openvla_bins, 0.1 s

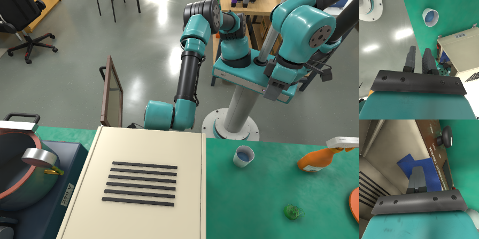R -103 151 659, -20 87 46, 36 -37 86, 0. L 280 -81 578, -10 68 72, -48 61 -64, 19. Camera 1587, 0 -56 -83

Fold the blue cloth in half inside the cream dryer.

128 128 127 128 128 129 0 128 128 128 128 128 128 50
